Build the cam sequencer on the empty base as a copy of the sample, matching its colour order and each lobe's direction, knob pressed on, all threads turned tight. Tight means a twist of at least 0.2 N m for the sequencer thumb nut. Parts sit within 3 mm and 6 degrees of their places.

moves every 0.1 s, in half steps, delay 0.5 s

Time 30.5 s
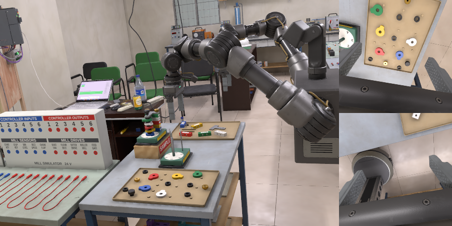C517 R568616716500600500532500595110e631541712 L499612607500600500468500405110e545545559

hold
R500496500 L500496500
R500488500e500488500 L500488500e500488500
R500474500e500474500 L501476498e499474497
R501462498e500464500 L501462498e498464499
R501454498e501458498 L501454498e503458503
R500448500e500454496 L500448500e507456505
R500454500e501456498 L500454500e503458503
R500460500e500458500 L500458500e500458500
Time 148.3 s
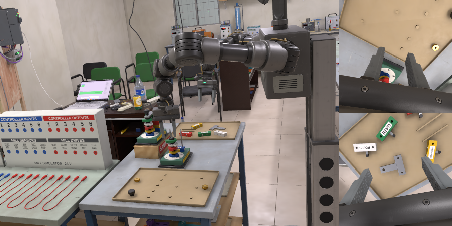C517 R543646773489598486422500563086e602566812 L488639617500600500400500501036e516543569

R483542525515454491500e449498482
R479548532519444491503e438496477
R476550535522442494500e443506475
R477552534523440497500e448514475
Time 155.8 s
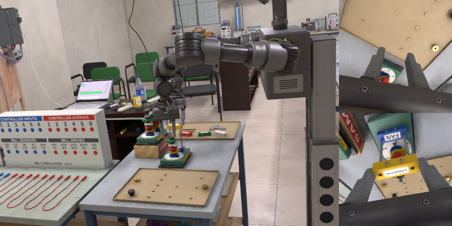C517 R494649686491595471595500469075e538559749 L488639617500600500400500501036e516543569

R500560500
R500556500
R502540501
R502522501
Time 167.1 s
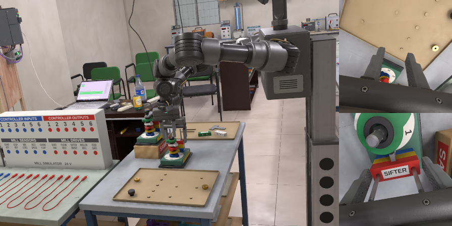C517 R494670685500600500405500531086e534573723 L488639617500600500400500501036e516543569

R554502556501436498500
R554508556498436499500
R556510557499436497500e518484564
R556510557501434498500e519482561
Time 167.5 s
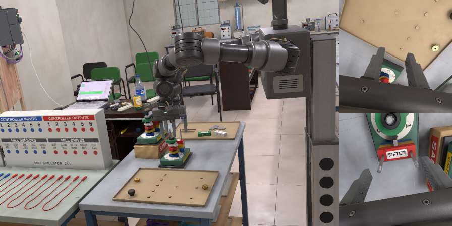C517 R496655688499600500402499520086e534562730 L488639616500600500400500501036e516542569

R556510557500436500500e521486557
R554510556500438500503
R554510556500436500500
R555512554500436500500
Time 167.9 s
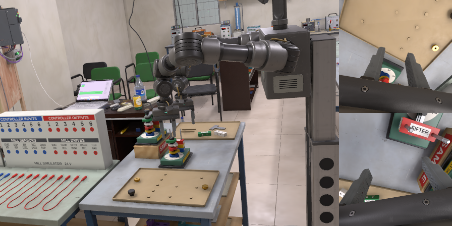C517 R509654701499600500405499469086e538556749 L488639617500600500400500501036e516542569

R554510556501436498500
R554510556501436498500
R555512554500436500500
R557514555500436500500e540518563
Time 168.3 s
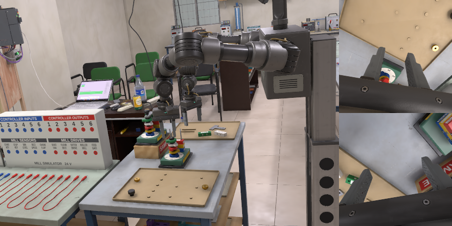C517 R521656713499600500430500428086e543554761 L488639617500600500400500501036e516542569

R556518557500436500500e547528568
R554524556501434498500e549538567
R554536556501434498500e550542561 Le500498500
R554548556500436500500e551544557
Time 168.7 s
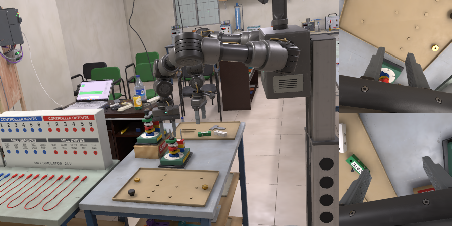C517 R533659725500600500472500404089e550554773 L488639617500600500400500501036e516542569

R550556550500442500500e556558552
R546560546500448500500e554558545
R533552534500460500500e538542527
R521536522500474500500
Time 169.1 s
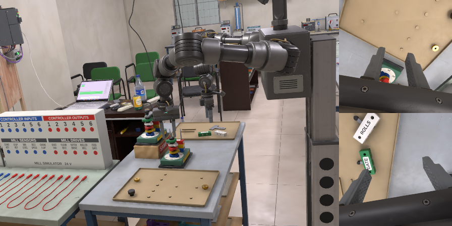C517 R545663737500600500520500402089e561562787 L488638617500600500400500501036e516542569

R510518511500488500500
hold
hold
R500500500500500500500
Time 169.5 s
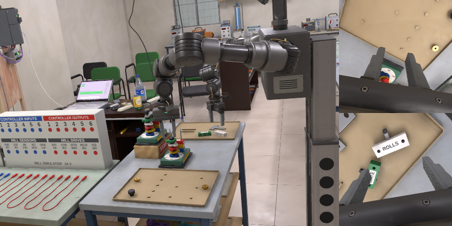C517 R555675747500600500558500419089e571572796 L488638617500600500400500501036e516542569

R500500500
R501504498
R501524498
R501546498
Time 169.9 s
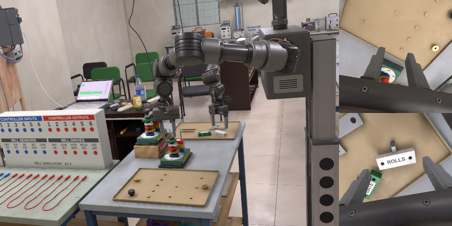C517 R557679749500600500565500424089e573574797 L488639617500600500400500501036e516542569

R501550498
R500540500
R500522500
hold
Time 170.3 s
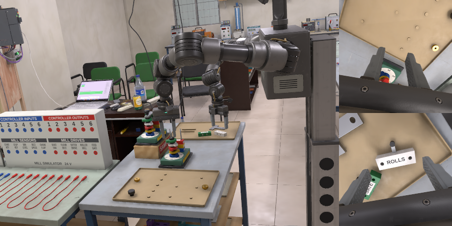C517 R557681749500600500565500424089e573576797 L488639617500600500400500501036e516542569

hold
R503500499502500501469
hold
R500500500500500500500
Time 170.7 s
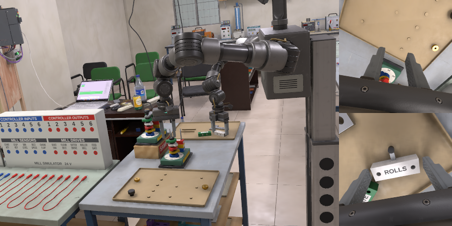C517 R557690749500600500565500424089e572582795 L488639617500600500400500501036e516542569

hold
hold
hold
hold
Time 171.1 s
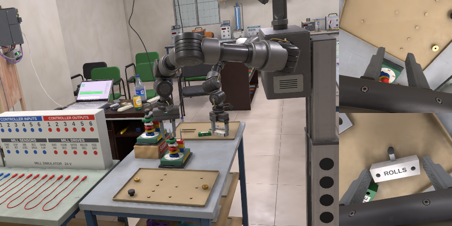C517 R558690749500600500565500424089e572582795 L488639617500600500400500501036e516542569

hold
R494470493500508500500
R484442482500518500500
R468440464500538500500
R453452447500554500500e447472457
R446456439501562498500e438472447
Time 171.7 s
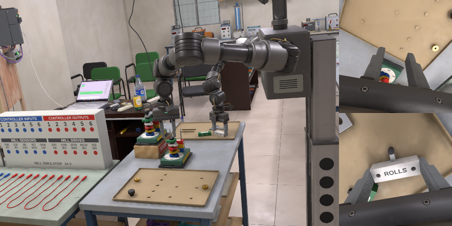C517 R557690749500600500565500424075e572582795 L488639617500600500400500501036e516542569

R443456440501564498500e444474448
R445456441500564500500e451476448
R447458442500564500500e455478448
R447458442500564500500e458478447
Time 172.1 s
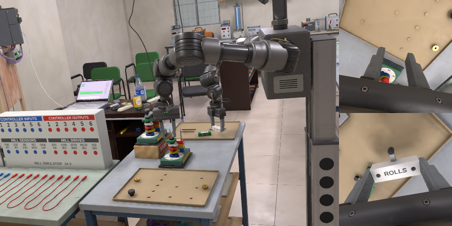C517 R551678742499600500542500409075e566575791 L488638617500600500400500501036e516542569

R447456442500562500500e460476446
R445458441500562500500e463476445
R443456440500564500500
R446456439500564500500
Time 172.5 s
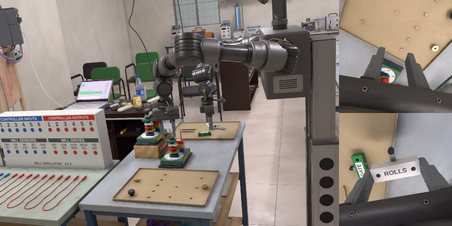C517 R538669729500600500495500400075e554570780 L488639617500600500400500501036e516542569

R446456439500566500500e468458434
R447456442500564500500e471452431
R445456441500564500500e477454433
R445462441500564500500e479470432
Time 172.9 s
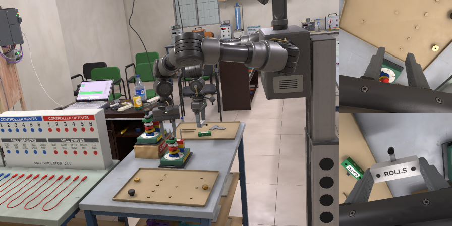C517 R528661718500600500456500410075e548566771 L488639617500600500400500501036e516543569

R445466441500564500500e482472427
R445476441499564502500e483480423
R447486442501562503500e485496424
R450500445502558501500e487514429
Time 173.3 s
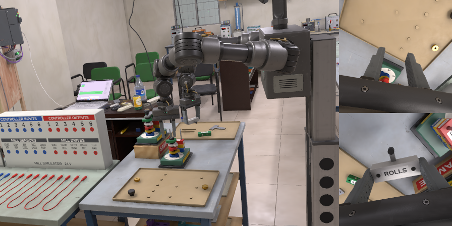C517 R514650704501600500416500446075e540556753 L488639616500600500400500501036e516542569

R454512450500554500500e489528430
R463518460499544502500e493528445
R473520471499532502500e497524457
R482516481499520502500
